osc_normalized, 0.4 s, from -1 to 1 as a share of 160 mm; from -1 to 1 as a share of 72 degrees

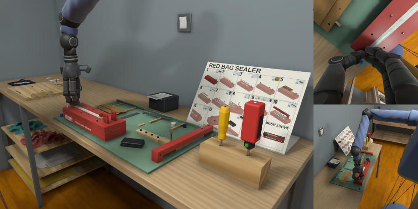R 538 158 96, -1 -1 -100, -60 -80 1, 0, tips 0 -13 175, 15 8 176, -15 9 177. Camera 260 -917 406, 54 79 -30, 82 -57 0

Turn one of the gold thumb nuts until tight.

[0.007, -0.015, 0.000, -0.001, -0.007, -0.602, 1.00, 0.000, 0.000, 0.000, 0.000, 0.000, 0.000, 0.000, 0.000, 0.000]
